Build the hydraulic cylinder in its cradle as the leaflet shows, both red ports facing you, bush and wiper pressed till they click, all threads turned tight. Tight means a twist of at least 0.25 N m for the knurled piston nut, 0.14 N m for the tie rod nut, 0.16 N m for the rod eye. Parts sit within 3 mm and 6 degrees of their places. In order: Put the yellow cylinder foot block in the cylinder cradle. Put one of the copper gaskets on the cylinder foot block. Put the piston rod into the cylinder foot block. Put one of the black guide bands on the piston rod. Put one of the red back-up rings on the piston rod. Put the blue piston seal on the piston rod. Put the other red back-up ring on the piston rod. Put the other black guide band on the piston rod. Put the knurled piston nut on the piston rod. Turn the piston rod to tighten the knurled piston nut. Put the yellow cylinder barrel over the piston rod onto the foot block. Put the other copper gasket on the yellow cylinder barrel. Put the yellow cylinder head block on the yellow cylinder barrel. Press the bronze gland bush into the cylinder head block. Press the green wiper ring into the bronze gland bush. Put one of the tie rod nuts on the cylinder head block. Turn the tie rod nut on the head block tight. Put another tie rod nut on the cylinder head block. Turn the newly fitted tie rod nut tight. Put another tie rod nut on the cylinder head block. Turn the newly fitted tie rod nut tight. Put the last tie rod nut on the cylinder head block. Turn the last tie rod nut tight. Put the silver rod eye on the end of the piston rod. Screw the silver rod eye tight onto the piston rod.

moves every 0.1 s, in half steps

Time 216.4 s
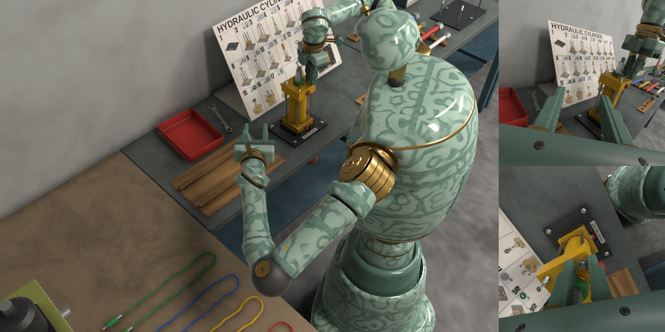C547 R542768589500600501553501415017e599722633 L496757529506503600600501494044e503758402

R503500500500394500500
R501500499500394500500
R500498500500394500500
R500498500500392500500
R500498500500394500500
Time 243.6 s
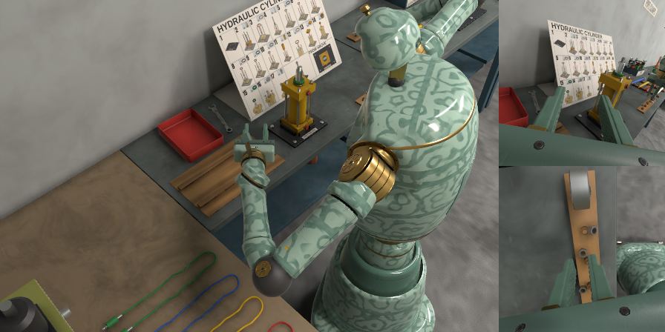C547 R618805642500600501577501436018e663703609 L496757529506503600600501494044e503759402

hold
hold
hold
R499500499
hold
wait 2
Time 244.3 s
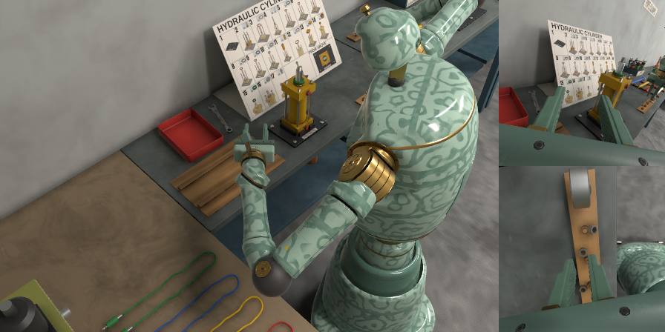C547 R617805642500600501576501436018e663703609 L496757529506503600600501494044e503759402

R500526500
R501550501499500499500
R503550500e488528522
R501534499
R501516499
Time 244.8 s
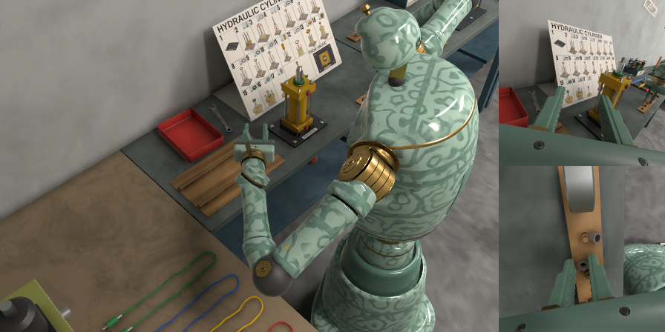C547 R618815641501600500576500436018e660708613 L496757529506503600600501494044e504759402

hold
hold
R500498500501500499482
hold
hold
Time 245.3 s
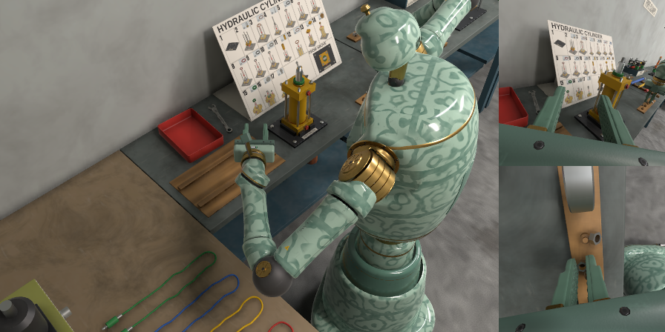C547 R618816641501600501576500436012e660709613 L496757529506503600600501494044e504759402

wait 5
R501500501
hold
hold
R500476497
R494450495500498500500
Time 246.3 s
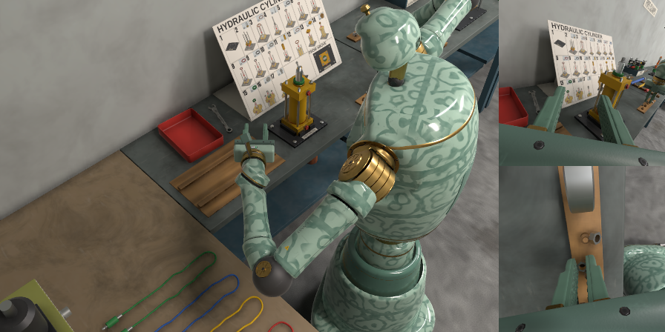C547 R618814642501600501576500436012e660708612 L496757529506503600600501494044e504759402

R464438480499494501500
R431438469499490501500
R412440463500480500500e486502512
R406442457500470500500e478510521
R405444456500464500500e470516530
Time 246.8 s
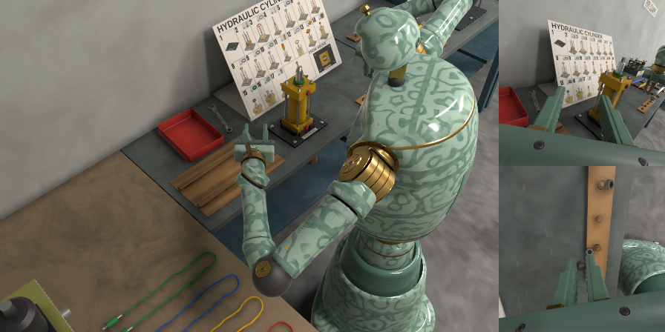C547 R600797633501600501585500448012e659705613 L496757529506503600600501494044e503759402

R405444456499462499500e462524538
R405444456499460499500e454534544
R403444457499460501500e445546548
R402444456499460501500
R402444456499460501500
